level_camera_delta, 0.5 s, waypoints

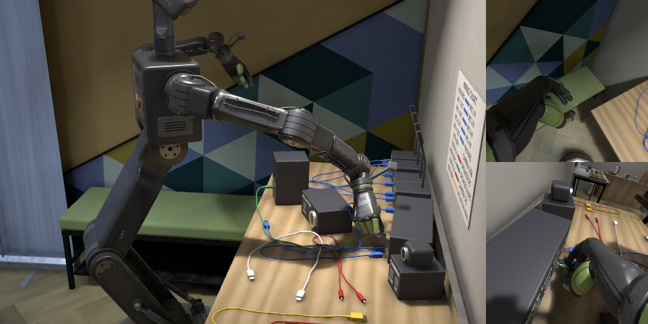R 397 767 1441, 40 91 -15, -32 -2 -95, 0, tips 18 35 106, 19 55 108, 7 45 63, -10 43 56, -22 42 51. L 19 500 2220, 42 84 -35, -33 -22 -92, 20, tips 15 -29 124, 23 -64 125, 6 -64 125, -10 -40 66, -21 -39 59. Base. Camera 794, 0 35 94, 100 0 0

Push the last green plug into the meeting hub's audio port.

R506498498501500501500t503519488i504482487m500500500r500500500l500500500 L500500500500500500501i500500500m500500500r500500500l501500499 B500499500
